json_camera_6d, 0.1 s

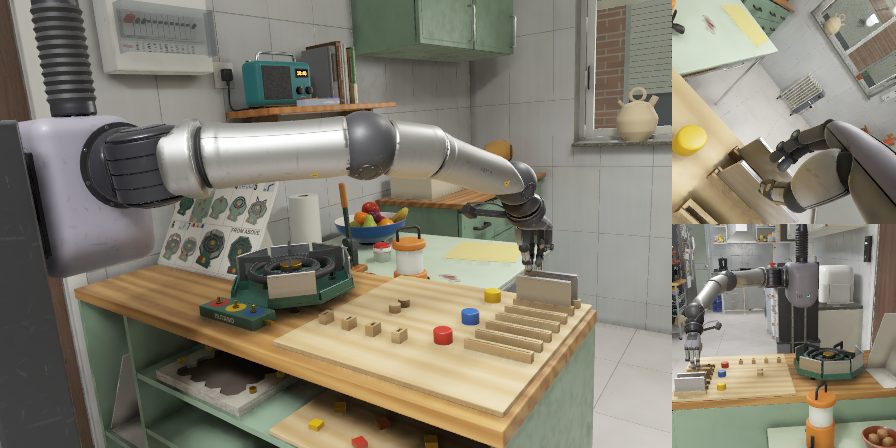R 364 72 958, 14 95 27, 63 -29 72, 17, tips 12 24 104, 20 54 105, 6 54 105, -8 34 55. Base. Camera 390, -8 -98 -20
{"arm": {"position": [0.364, 0.072, 0.958], "rotation": [-0.764, -0.069, 0.642, 0.630, -0.292, 0.719], "gripper": 0.017, "thumb": [0.012, 0.024, 0.104], "index": [0.020, 0.054, 0.105], "middle": [0.006, 0.054, 0.105], "ring": [-0.008, 0.034, 0.055]}, "base": [0.000, 0.000, 0.000]}

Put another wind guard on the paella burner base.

{"arm": {"position": [0.363, 0.073, 0.959], "rotation": [-0.764, -0.069, 0.642, 0.630, -0.292, 0.719], "gripper": 0.017, "thumb": [0.012, 0.024, 0.104], "index": [0.020, 0.054, 0.105], "middle": [0.006, 0.054, 0.105], "ring": [-0.008, 0.034, 0.056]}, "base": [0.000, 0.000, 0.000]}
